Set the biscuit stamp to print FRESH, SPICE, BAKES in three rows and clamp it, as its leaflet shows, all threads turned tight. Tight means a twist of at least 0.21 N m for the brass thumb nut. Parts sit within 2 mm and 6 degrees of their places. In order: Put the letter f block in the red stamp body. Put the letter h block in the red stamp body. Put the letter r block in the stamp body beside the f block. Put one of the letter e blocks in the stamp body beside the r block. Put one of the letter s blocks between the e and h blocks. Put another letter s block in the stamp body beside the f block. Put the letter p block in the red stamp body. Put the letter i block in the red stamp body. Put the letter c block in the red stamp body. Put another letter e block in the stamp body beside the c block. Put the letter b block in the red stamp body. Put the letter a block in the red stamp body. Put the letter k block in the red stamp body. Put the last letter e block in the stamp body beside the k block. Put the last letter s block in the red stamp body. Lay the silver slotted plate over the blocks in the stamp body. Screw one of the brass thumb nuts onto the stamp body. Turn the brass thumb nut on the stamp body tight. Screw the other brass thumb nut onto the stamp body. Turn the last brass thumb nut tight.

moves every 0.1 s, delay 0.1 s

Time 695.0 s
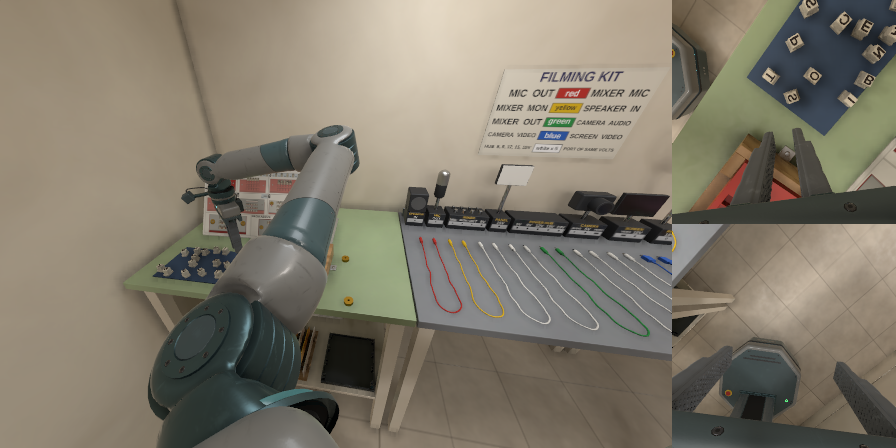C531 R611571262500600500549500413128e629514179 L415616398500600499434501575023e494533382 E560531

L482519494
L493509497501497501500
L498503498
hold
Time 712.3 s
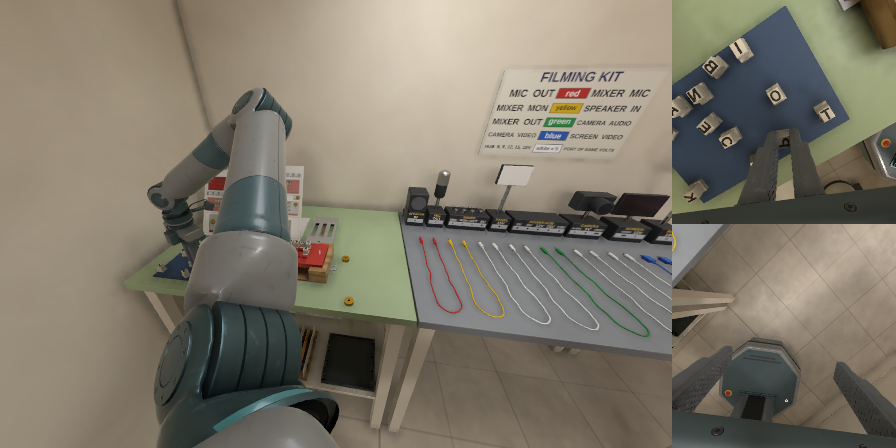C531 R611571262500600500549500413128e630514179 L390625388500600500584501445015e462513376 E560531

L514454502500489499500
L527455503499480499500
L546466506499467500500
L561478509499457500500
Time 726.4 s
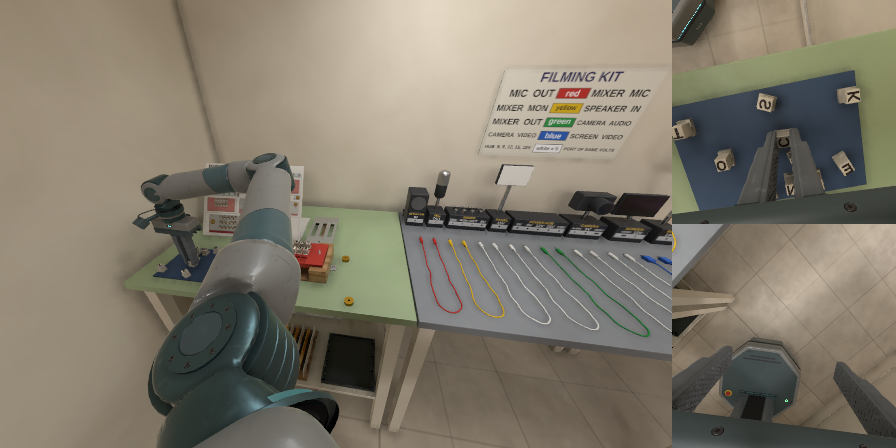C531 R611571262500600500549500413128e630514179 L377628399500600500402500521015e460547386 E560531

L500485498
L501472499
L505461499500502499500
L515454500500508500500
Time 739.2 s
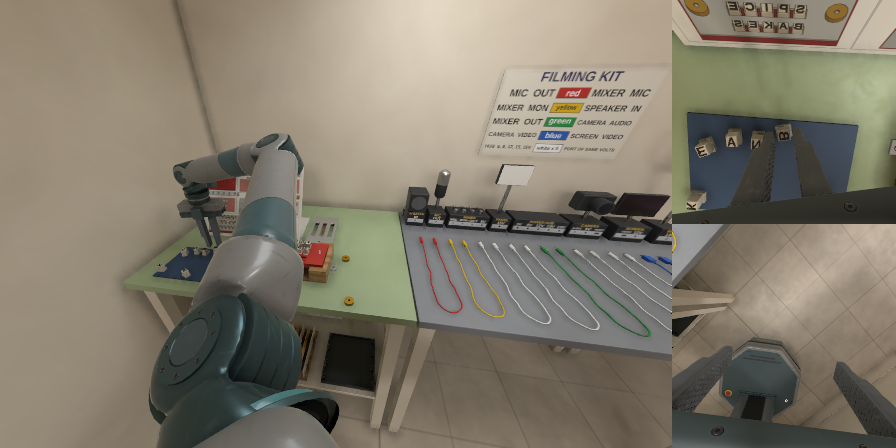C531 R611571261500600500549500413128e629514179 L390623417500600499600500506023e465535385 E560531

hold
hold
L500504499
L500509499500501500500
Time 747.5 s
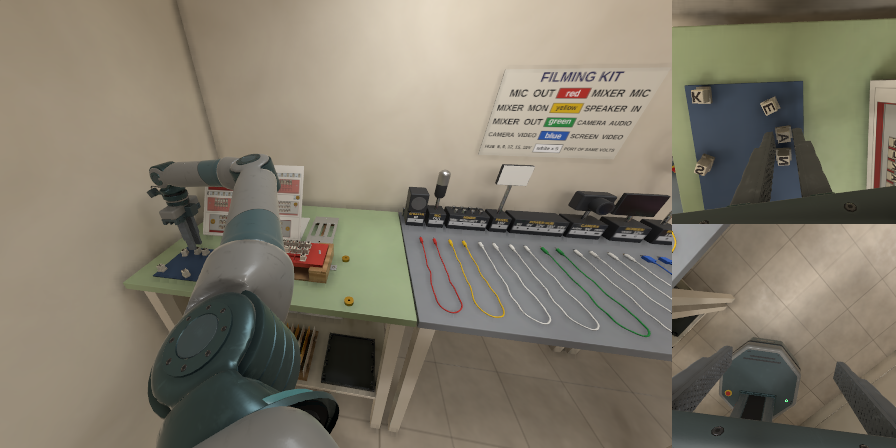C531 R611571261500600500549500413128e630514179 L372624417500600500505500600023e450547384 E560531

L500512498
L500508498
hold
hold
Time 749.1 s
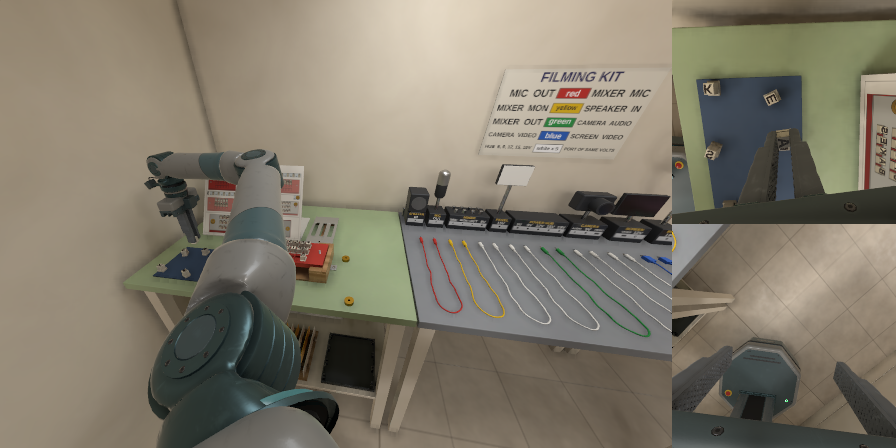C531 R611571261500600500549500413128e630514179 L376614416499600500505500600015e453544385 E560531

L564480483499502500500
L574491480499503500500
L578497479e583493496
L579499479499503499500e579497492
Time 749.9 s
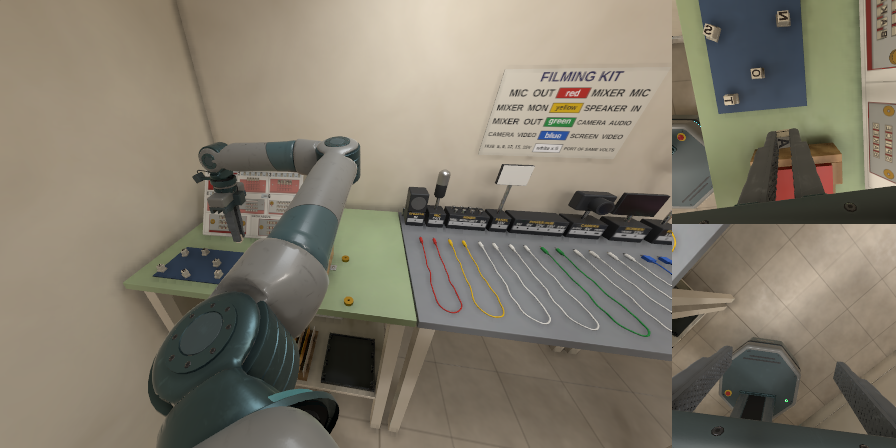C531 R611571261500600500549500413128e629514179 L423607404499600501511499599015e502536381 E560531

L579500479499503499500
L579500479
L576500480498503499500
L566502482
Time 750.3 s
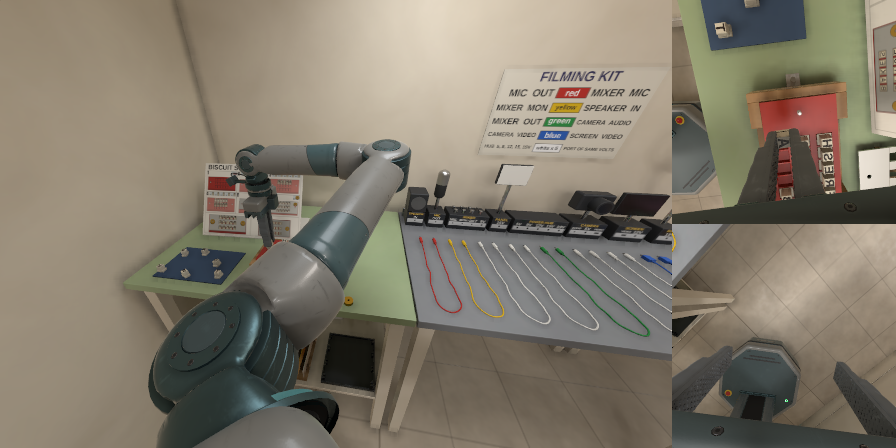C531 R611571262500600500549500413128e629514179 L453607396500600501514499599015e532536367 E560531

L553505485499502500500
L534508490
L518509494
L506506497
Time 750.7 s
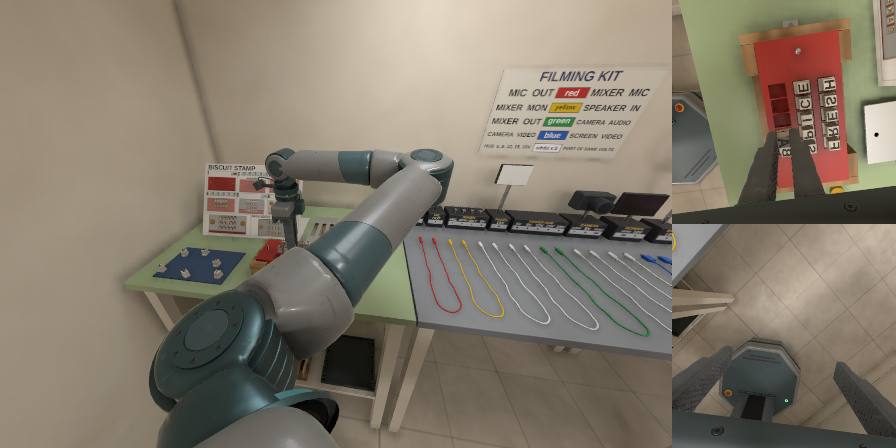C531 R610571262500600500549500413128e629514180 L467609392499600500516500599015e543538358 E560531

hold
hold
hold
L501504499
L501510499
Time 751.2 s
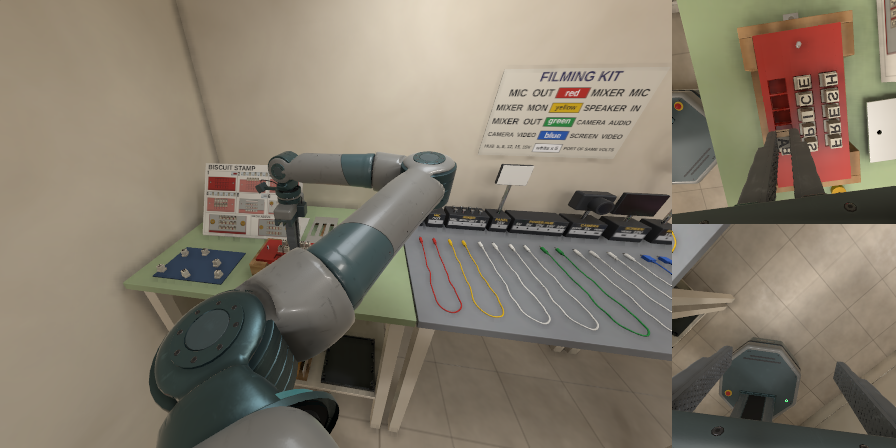C531 R611571262500600500549500413128e629514179 L468610392500600500516500599015e545540357 E560531

L500514499
L499514499
L499511499
L500508499
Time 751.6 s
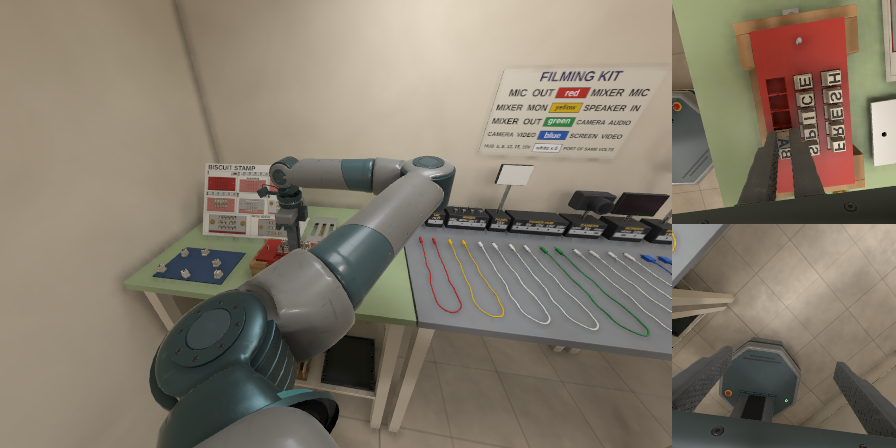C531 R611571262500600500549500413128e629514179 L468615392500600500516500599015e545543358 E560531

L500504499
hold
hold
hold
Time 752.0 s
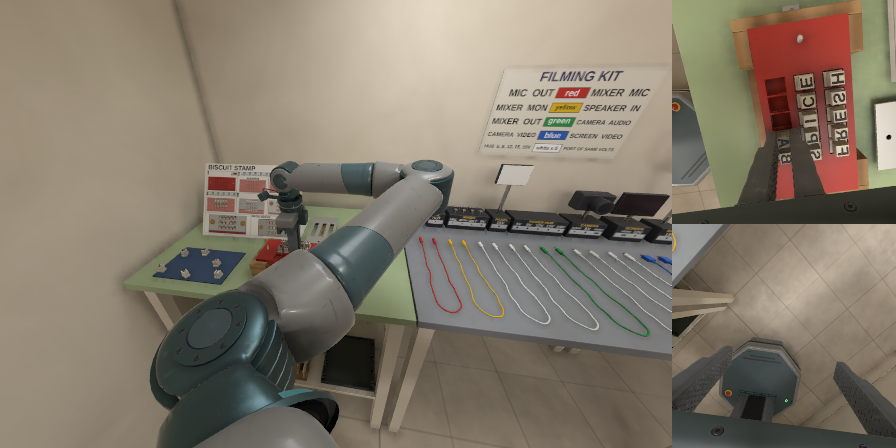C531 R611571262500600500549500413128e629514179 L468617392500600500516500599015e545544358 E560531

L499498499500500500510
L499497499500500500508
L500492499
L499487499
L496481499500502499500
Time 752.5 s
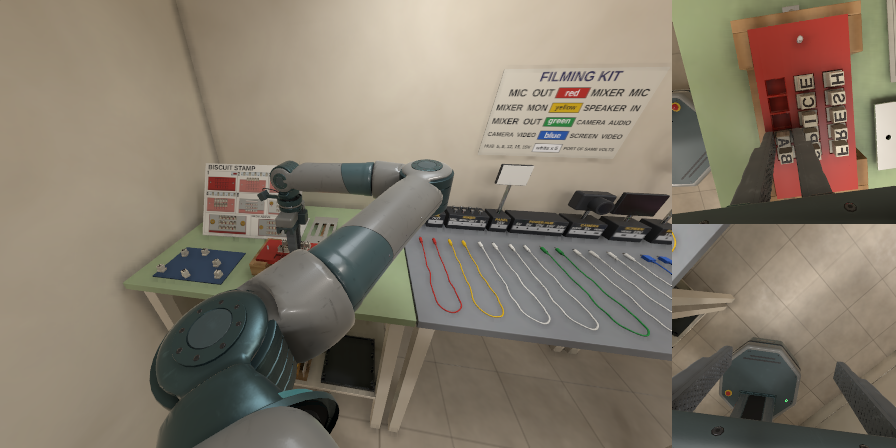C531 R611571262500600500549500413128e629514179 L468616392499600500516500599023e545543358 E560531

L489480498500504499500
L474484498500510500500
L458491499500516500500
L441497499500524500500
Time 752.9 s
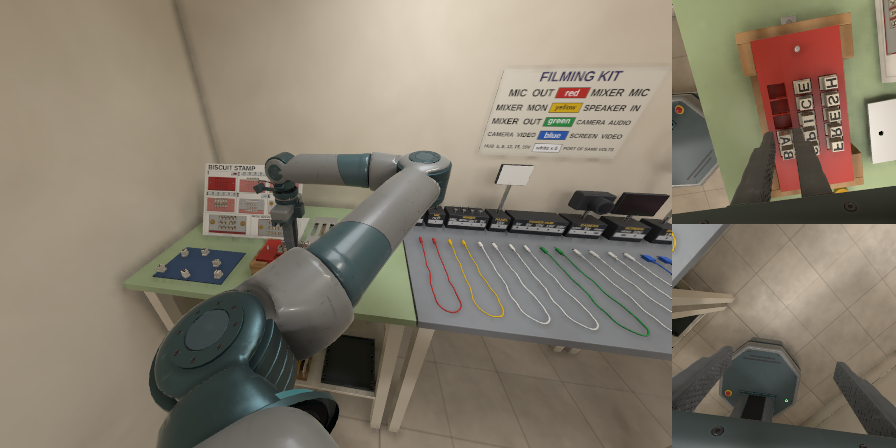C531 R610571262500600500549500413128e629514179 L463610392500600500523500597023e539538362 E560531

L429499499500528500500
L422499499500531500500
L420499498500532500500
L420499498501532500500
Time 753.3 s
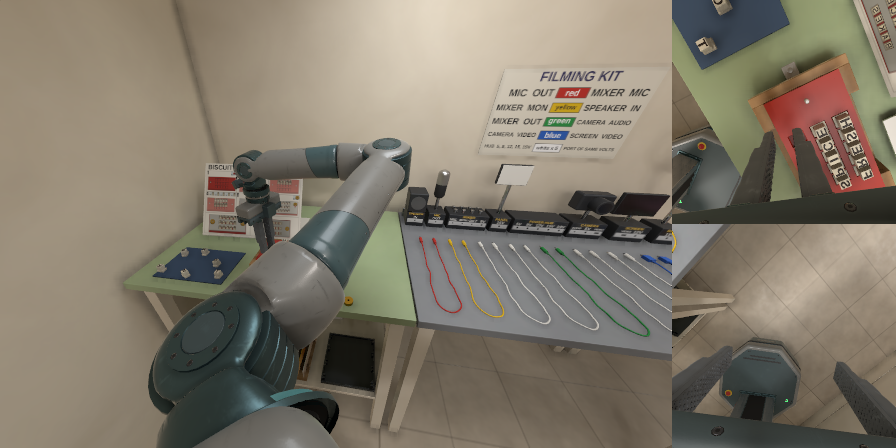C531 R611571262500600500549500413128e629514179 L443610392500600500549500587023e524535371 E560531

L420499498501532501500
L420498498501532501500
L420499499501532501500
L420499499501532501500
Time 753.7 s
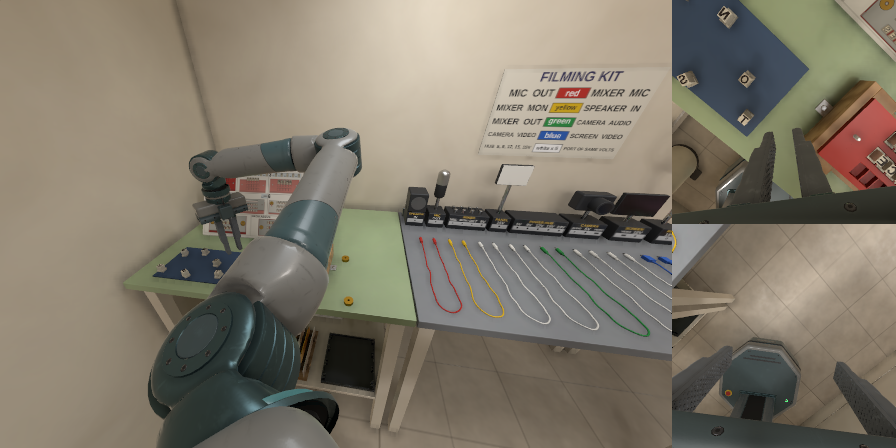C531 R611571262500600500549500413128e629514179 L413610393501600499581500559023e492531382 E560531

L420499499501532501500
L420499498501532501500
L420501498501532501500
L421509498501532500500
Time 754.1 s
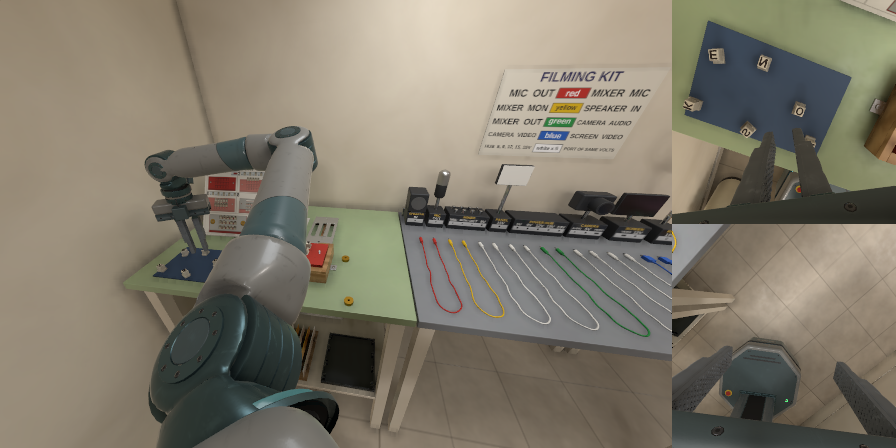C531 R611571262500600500549500413128e629514179 L386610393500600500597500524023e465532384 E560531

L424517499501531500500
L434526499501527501500
L447530500501521501500
L466526500501513501500
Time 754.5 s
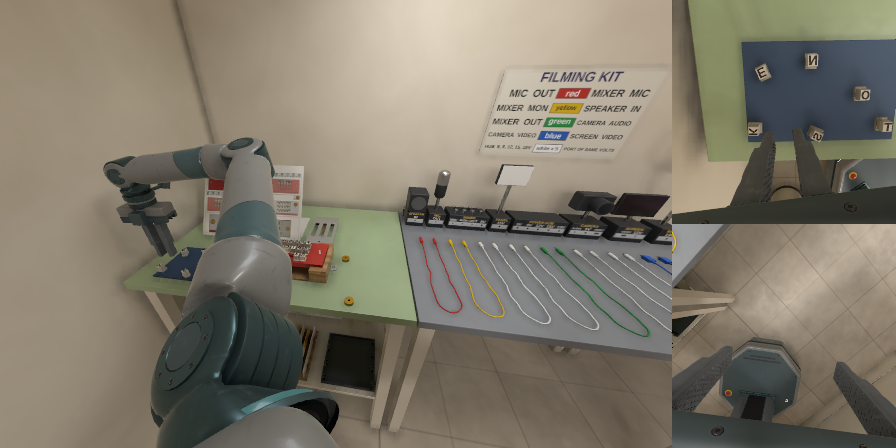C531 R611570262500600500549500413128e630514179 L361616393501600499599499489023e442541381 E560531

L482518500501507501500
L494509500
L498503500
hold
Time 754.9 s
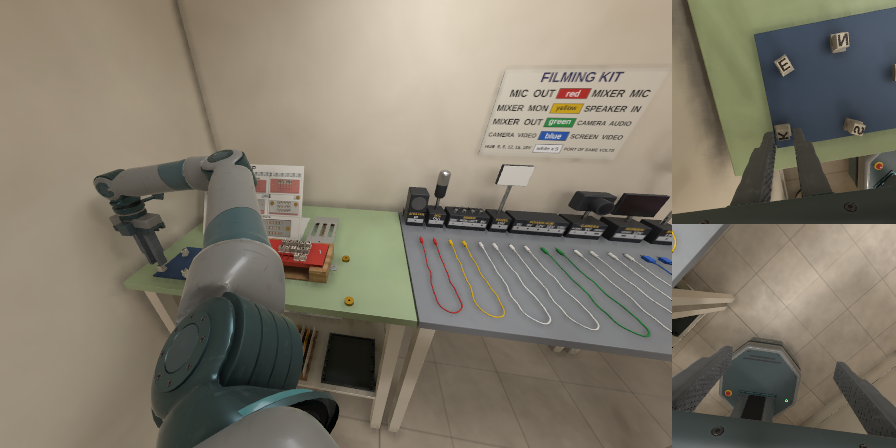C531 R611571262500600500549500413128e630514179 L355623393501600499598499481023e437543380 E560531

hold
hold
L500504499
L500509499
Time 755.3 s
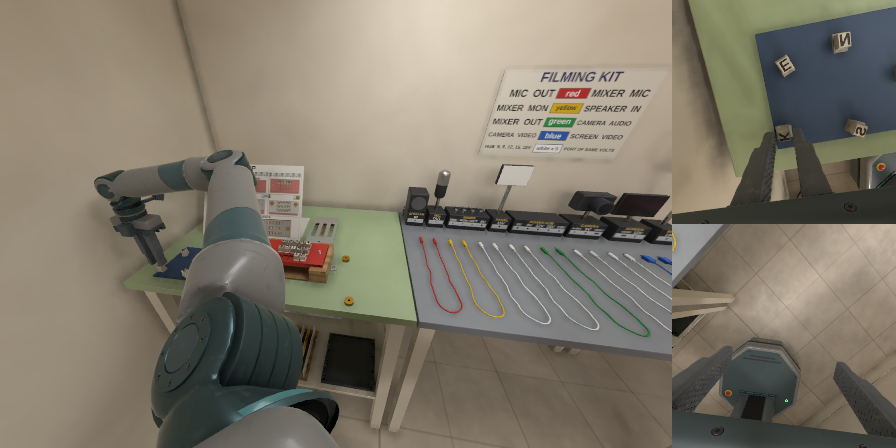C531 R611571262500600500549500413128e630514179 L354623393500600500598500481023e437543380 E560531

L500513499
L499512499
L500508499
hold
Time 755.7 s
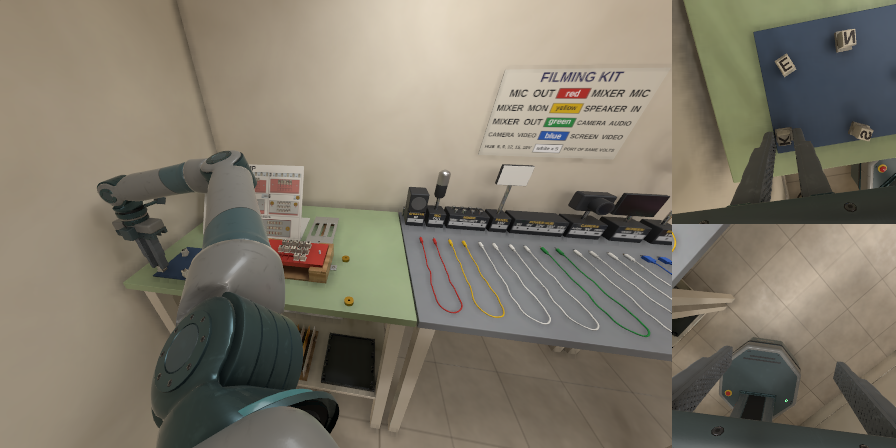C531 R611571262500600500549500413128e630514179 L354627393500600500598500481023e436544380 E560531

hold
hold
L499498499500500500477
hold
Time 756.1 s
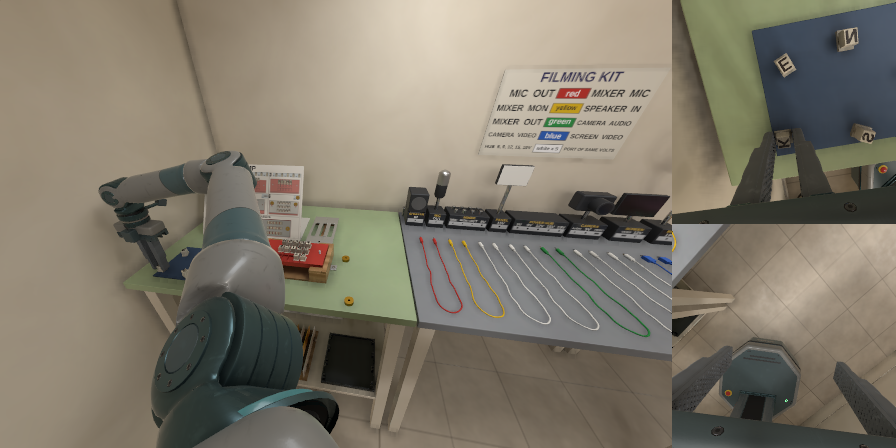C531 R611571262500600500549500413128e630514179 L355628393500600500598500481023e436544380 E560531

L499498498
L500497498
L500492498
L500485499
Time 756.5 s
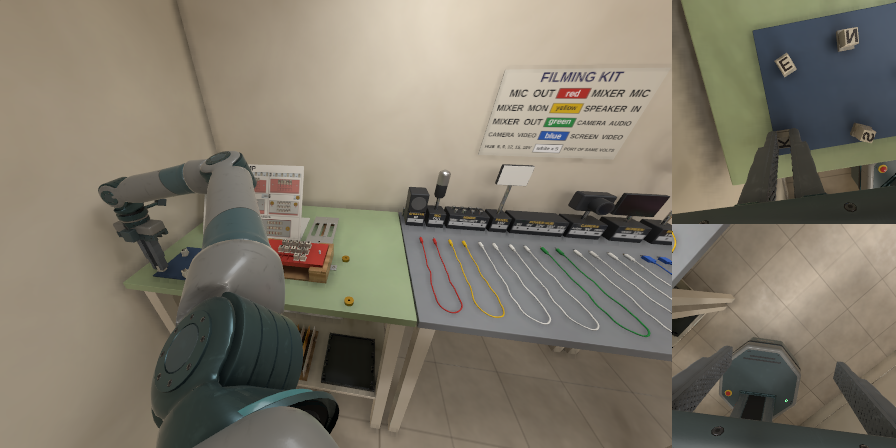C531 R611571262500600500549500413128e630514179 L354628393500600500598500481015e436544380 E560531

L501472499501499500500
L505461499501498500500
L515454499500493500500
L529455499500488500500
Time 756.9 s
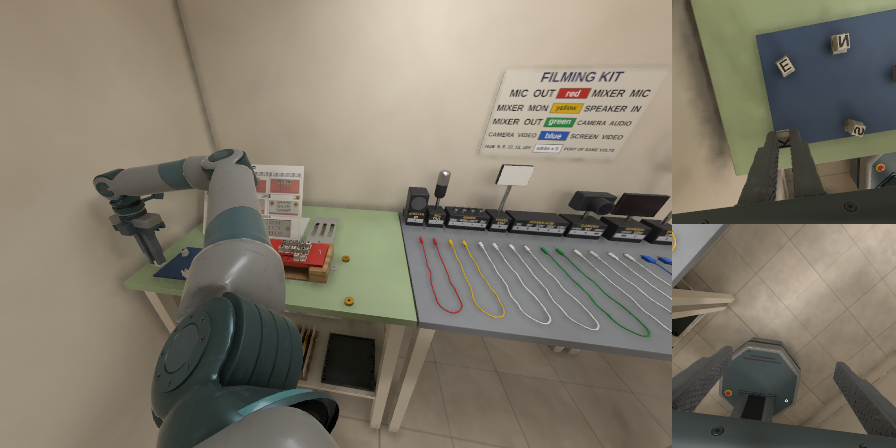C531 R611571262500600500549500413128e630514179 L355620393500600500598500482015e438542380 E560531

L547466499500480500500e549480510
L563479499500474500500e563481511
L573490499499469499500
L578496500499468499500
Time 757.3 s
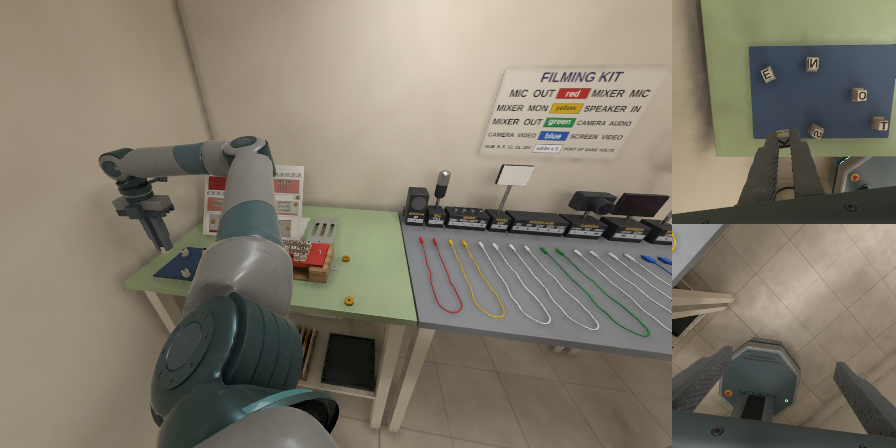C531 R611570262500600500549500413128e630514179 L372607393499600501600501506015e459534384 E560531

L579499499499467499500
L579500499499467499500
L579500498499466499500
L580500499499466499500
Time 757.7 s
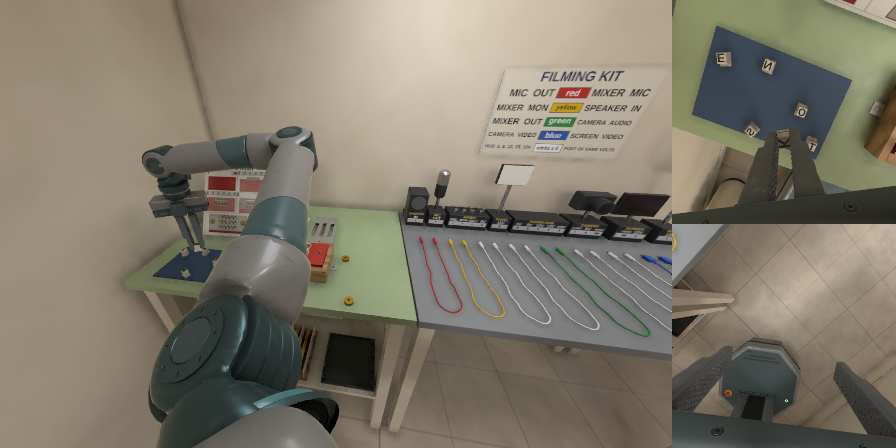C531 R611570262500600500549500413128e629514179 L398607393499600501590501543015e485531383 E560531

L580500499500466499500
L580500499500467499500
L579499499500467499500e574514478
L579499499499467499500e574515473
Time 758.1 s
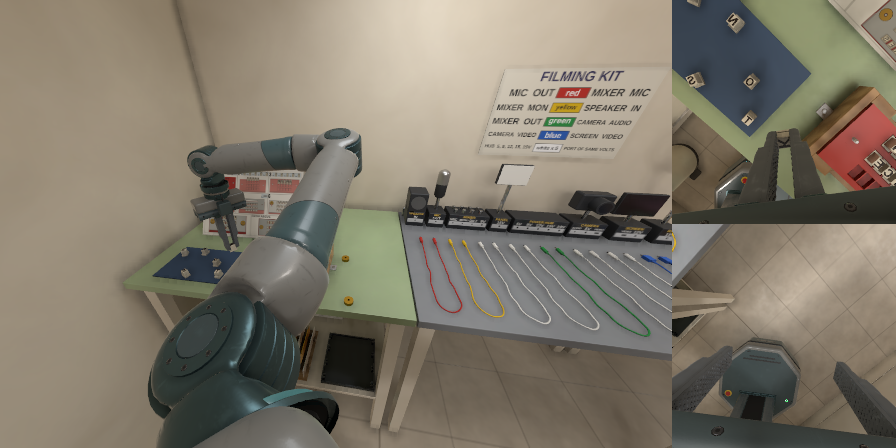C531 R611570262500600500549500413128e629514179 L422607393499600501570500572015e505532379 E560531

L578499499499467499500e571516469
L575500499500468499500
L565502499500472499500
L551505499500478499500
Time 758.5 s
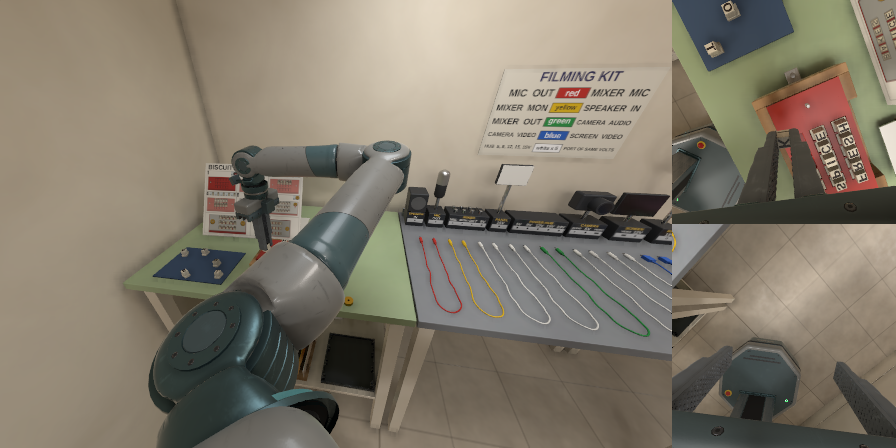C531 R611571262500600500549500413128e629514179 L451607393499600500533500594015e534539366 E560531

L532506499500486499500
L517507499500493499500
L506504499500497499500
hold
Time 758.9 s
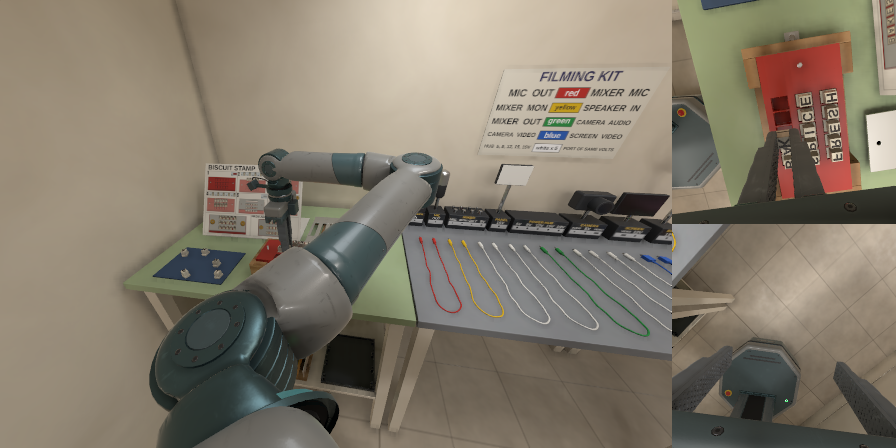C531 R610571262500600500549500413128e629514179 L463609393500600500517500599015e541542361 E560531

hold
hold
L499505499
L499511499
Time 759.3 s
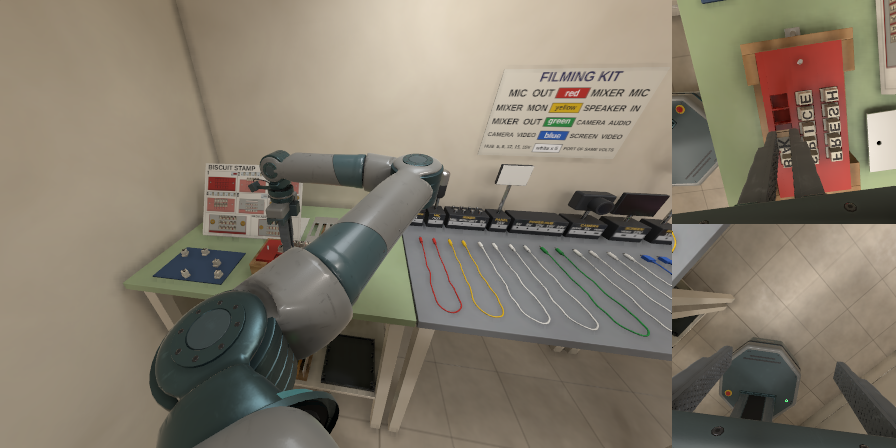C531 R611571262500600500549500413128e629514179 L463610393500600500516500599015e541542361 E560531

L499515499
L500514499
L500512499
L500508499
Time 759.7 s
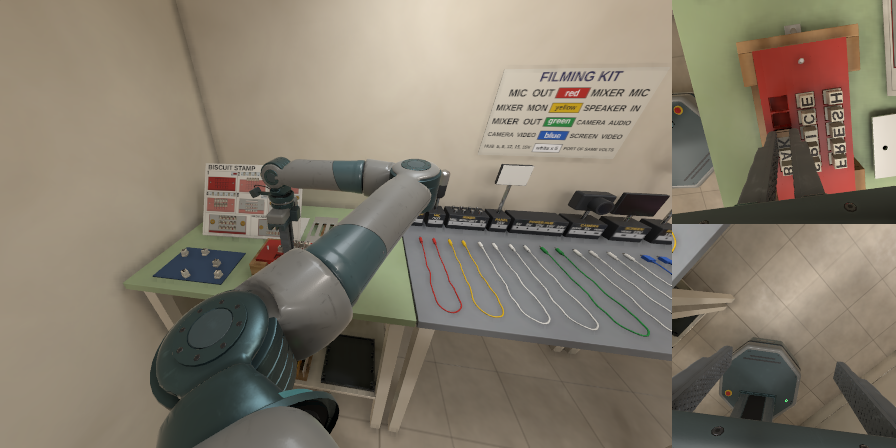C531 R611571262500600500549500413128e629514179 L463615393500600500516500599015e541545362 E560531

L499504499
hold
hold
hold
L500499499500500500510
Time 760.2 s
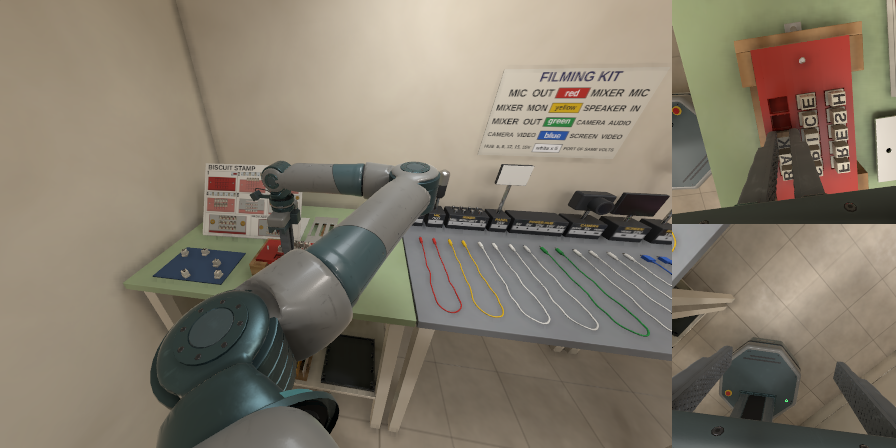C531 R611571262500600500549500413128e629514179 L463617393500600500516500599015e541546362 E560531

L500497499500500500508
L500492499
L499486499
L495481499500503500500
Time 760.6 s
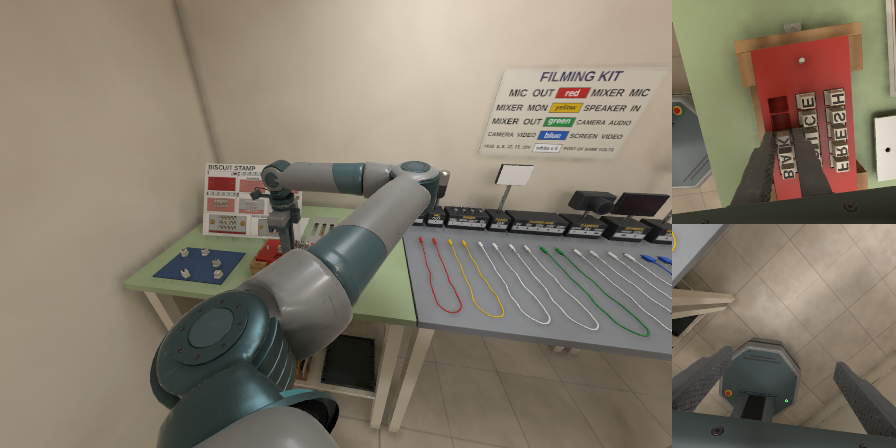C531 R611571262500600500549500413128e629514179 L463616393500600500516500599023e541545362 E560531

L489480501500508500500
L474485504500520500500
L457491507501533500500
L439497510500546500500
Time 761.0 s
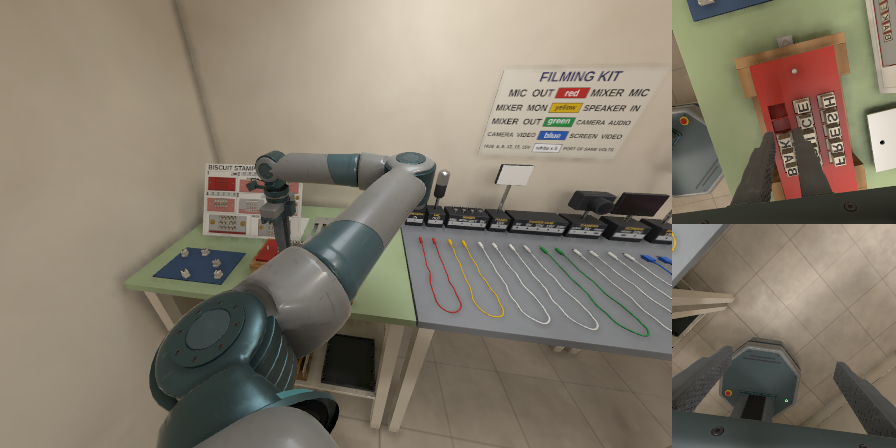C531 R610571262500600500549500413128e629514180 L458610394500600500530500596023e538541364 E560531

L428499513500555500500
L422499514500560500500
L420499514501562500500
L420499514501562500500
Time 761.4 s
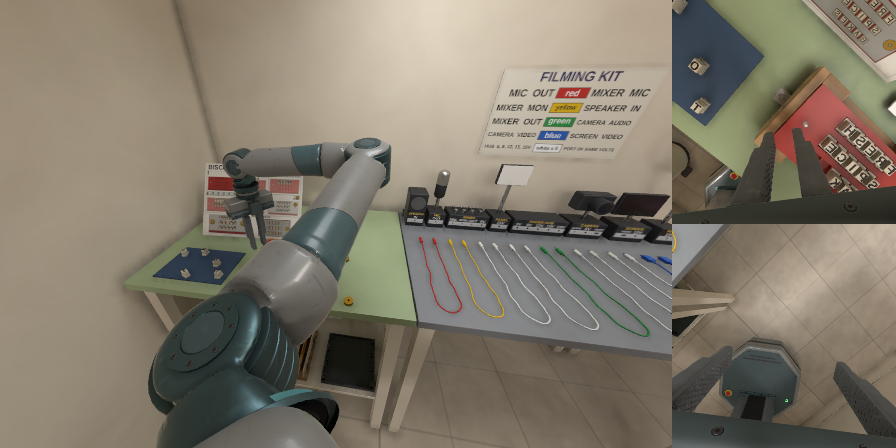C531 R611571262500600500549500413128e629514179 L434610399500600499581500559023e518536375 E560531

L420499514501562500500
L420498514501562500500
L420498514501563500500
L420499515502563500500
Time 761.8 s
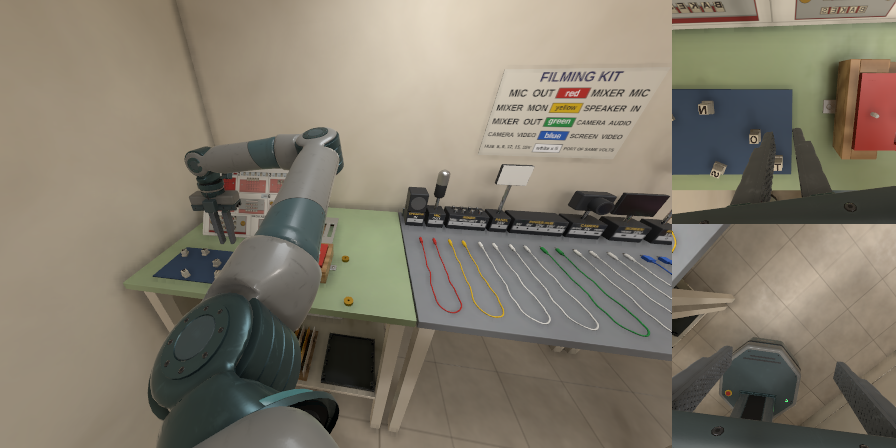C531 R611571262500600500549500413128e629514179 L404610405501600499598499480023e484531383 E560531

L420501515502562501500e421508502
L420508515502561501500e420515498
L423516514501560501500
L434526512501552500500
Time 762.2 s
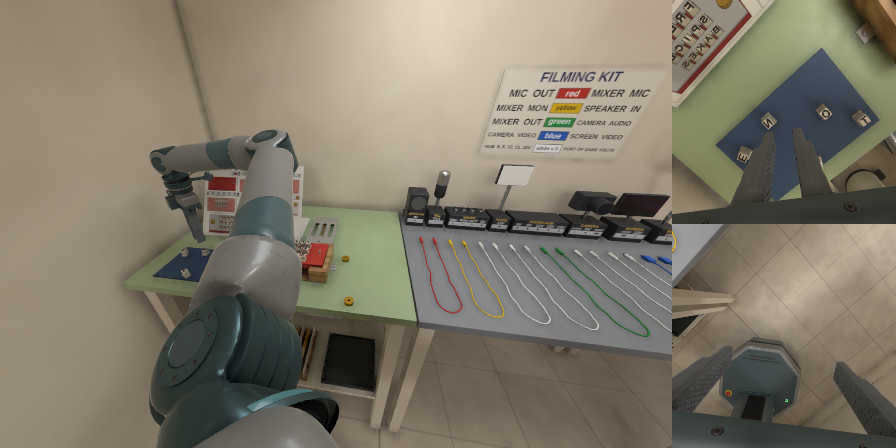C531 R611571262500600500549500413128e630514179 L380611410501600499567499426023e463533384 E560531

L447531509501542500500
L466527506502527501500
L481519504502515501500
L493509502502506501500
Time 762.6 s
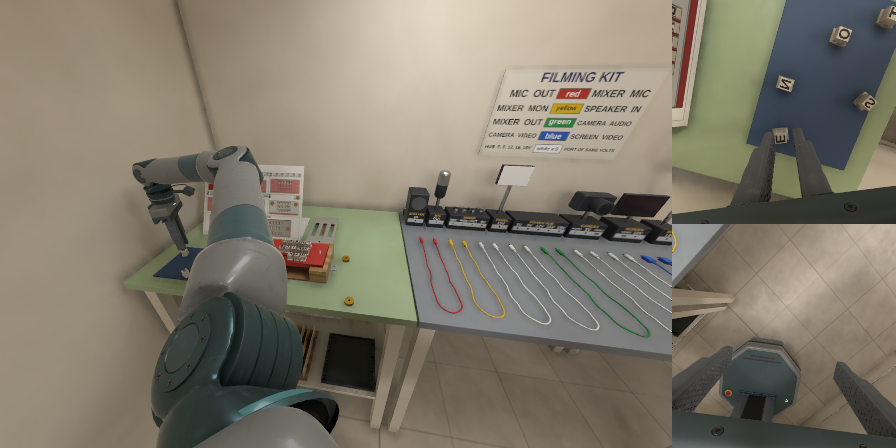C531 R611571261500600500549500413128e630514179 L363622414501600499524499403023e440542381 E560531

hold
hold
hold
L499504499
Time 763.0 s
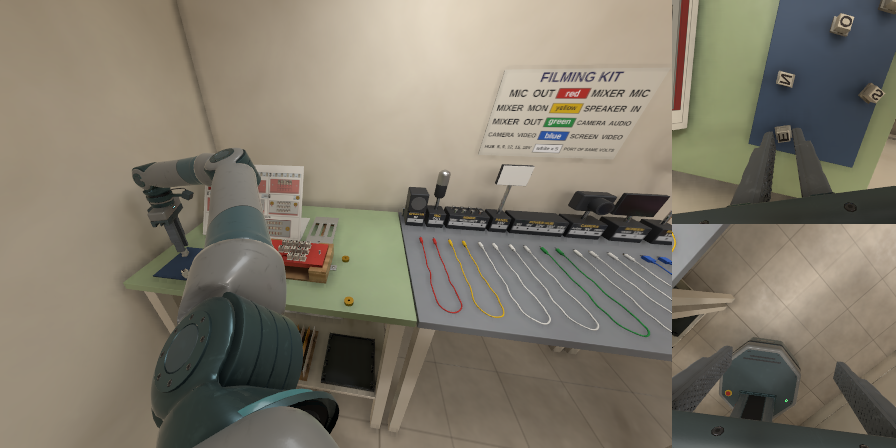C531 R611571261500600500549500413128e630514179 L362623414500600500523500403023e439543381 E560531

L499509499
L499512499
L499511499
L499507499
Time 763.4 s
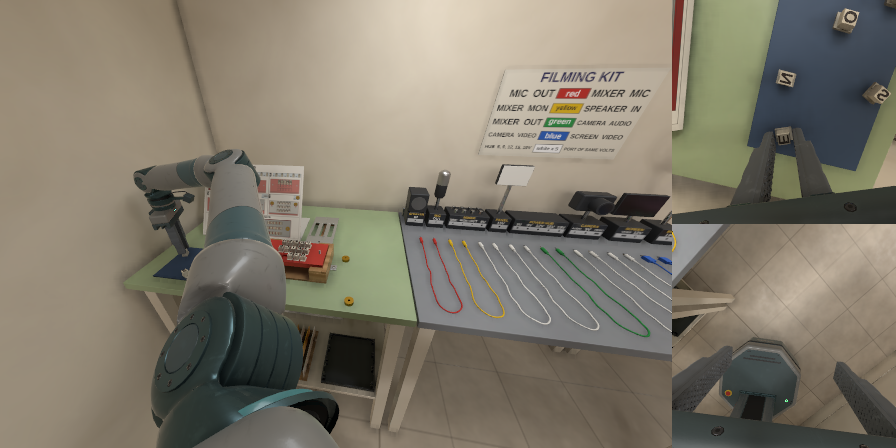C531 R611571261500600500549500413128e630514179 L362627414500600500523500403023e438544380 E560531

hold
L500500499
hold
hold
L500498499500500500477
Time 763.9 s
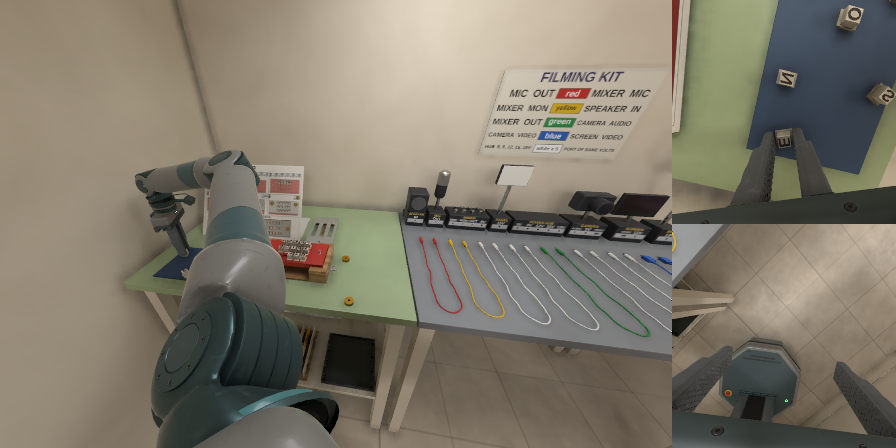C531 R611571261500600500549500413128e630514179 L362628414500600500523500403023e438544380 E560531

hold
L499497499
L499496498
L499492498
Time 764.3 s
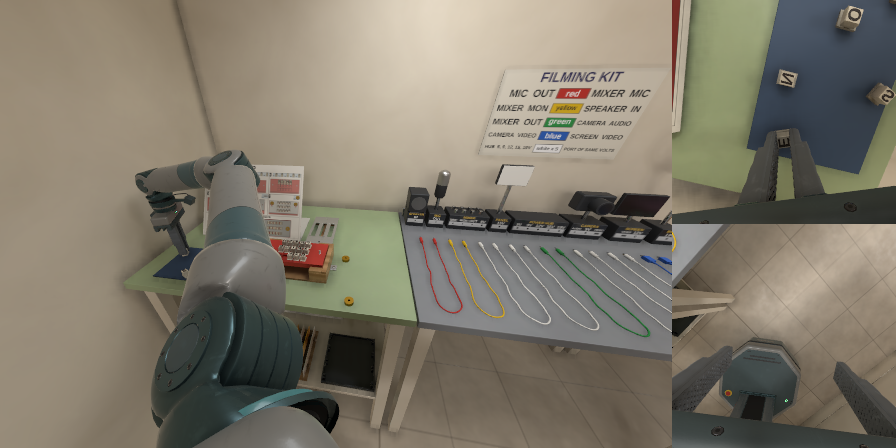C531 R611571261500600500549500413128e630514179 L362627414500600500523500403015e438544380 E560531

L500485498
L502472499500499500500
L505459498500496500500
L516453496500487500500
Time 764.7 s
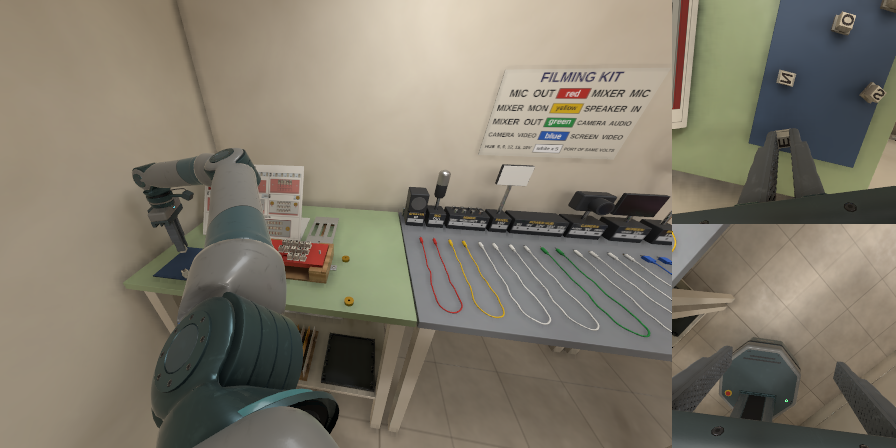C531 R611571261500600500549500413128e630514179 L363620414500600500524500403015e440542381 E560531

L531455493500475500500
L550467489500460500500
L564479486500448500500
L574491484499440499500e580488508
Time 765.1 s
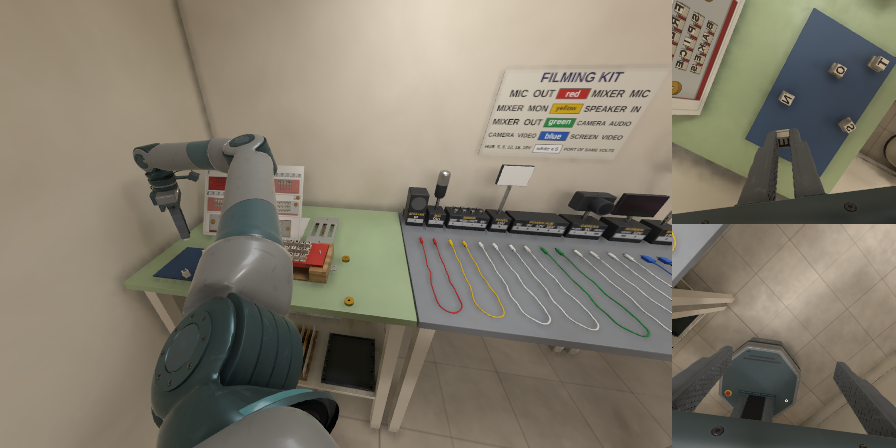C531 R611571261500600500549500413128e630514179 L374608412500600501553501415015e450535382 E560531

L578497483499436499500e582496505
L579500482499435499500e582502501
L580500482499435499500e582505496
L580500482499435499500
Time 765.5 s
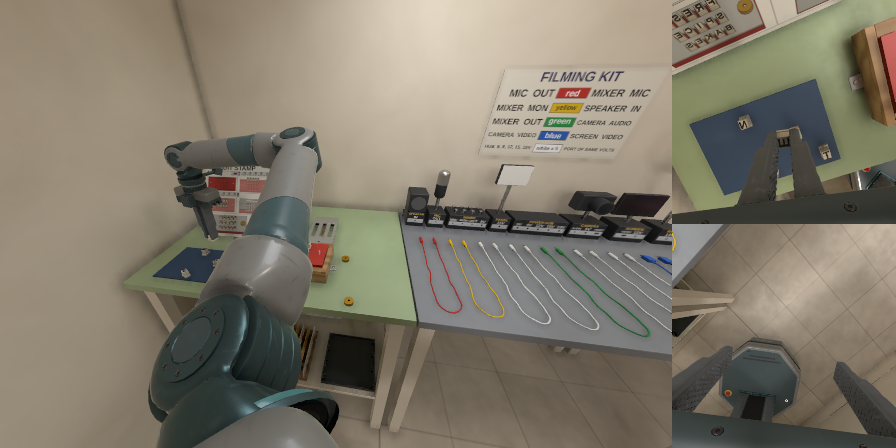C531 R611571262500600500549500413128e629514179 L399607406499600501596501474015e478532384 E560531

L580500482499435498500
L579500482499434499500
L579500482499434499500
L579500483499435499500
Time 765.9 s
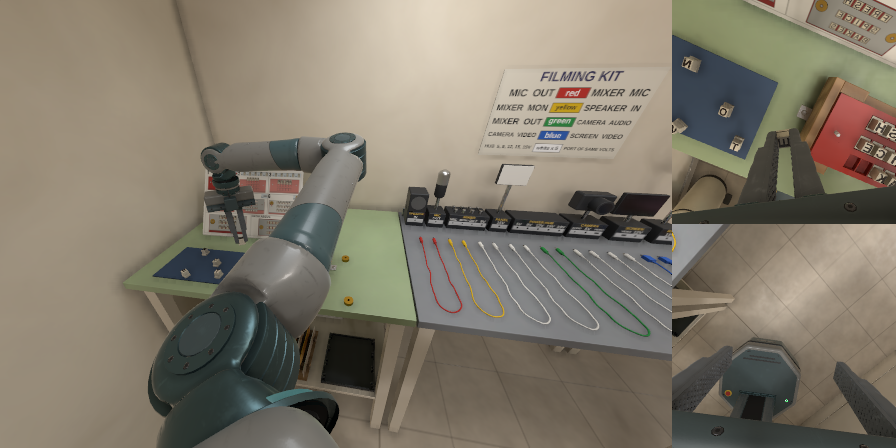C531 R611570262500600500549500413128e629514179 L430607400499600501582500557015e511535378 E560531

L576500483500438499500
L566502485500446499500
L553505487499456499500
L534507491499471499500
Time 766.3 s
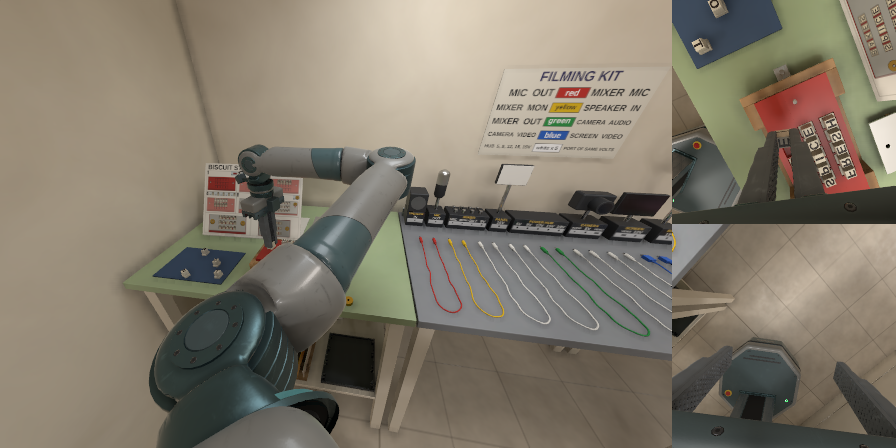C531 R611571262500600500549500413128e629514179 L453607395499600501530500595015e533541367 E560531

L518507495499484499500
L506505497
hold
hold
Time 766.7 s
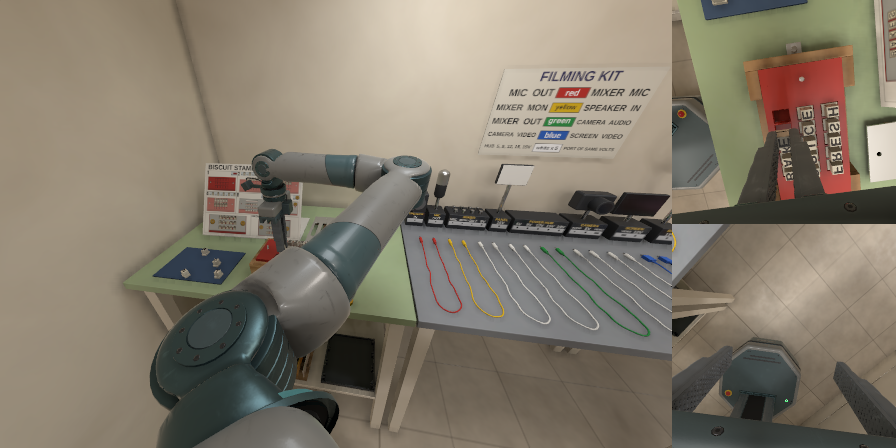C531 R610570262500600500549500413128e629514179 L458610394500600500516500599015e537543365 E560531

hold
L500505499
L500511499
L500515499
L500515499
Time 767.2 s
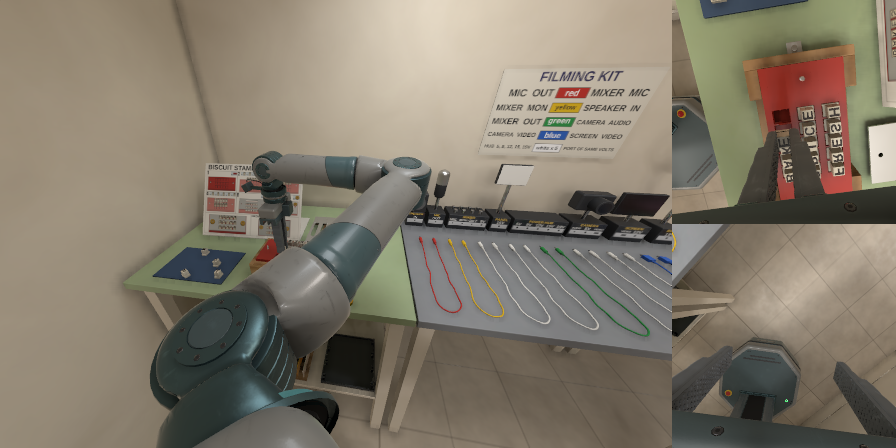C531 R611570262500600500549500413128e629514179 L458611394500600500517500599015e537544365 E560531

L499512499
L499508499
L499504498
hold
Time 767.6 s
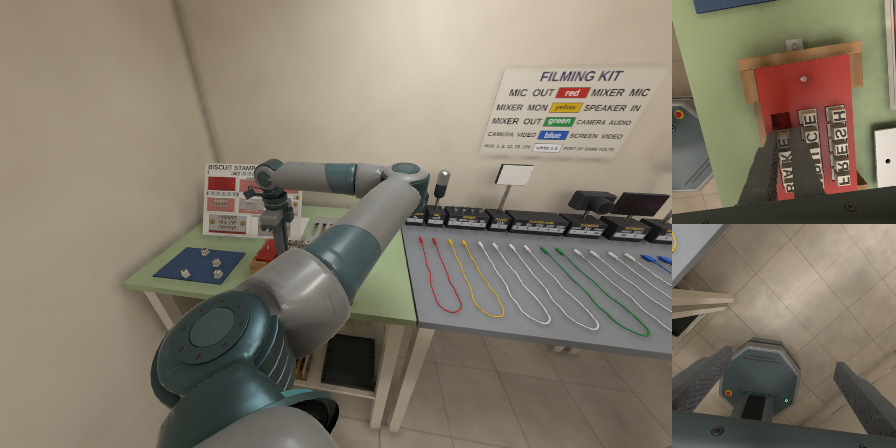C531 R611571262500600500549500413128e629514179 L458616394500600500517500599015e537547366 E560531

hold
L500499499
hold
L500499499500500500510
L500498499500500500508
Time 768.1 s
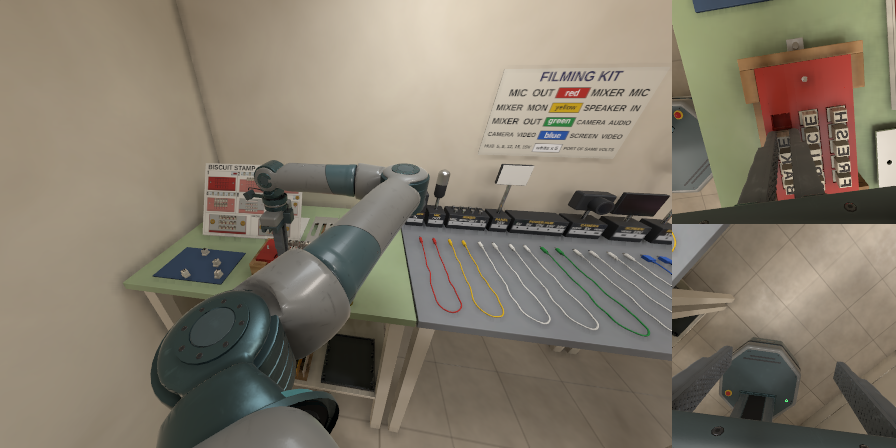C531 R611571262500600500549500413128e629514179 L458617394500600500517500599015e537548366 E560531

L500497499
L499491499
L498485498501499500500
L494480498501497500500
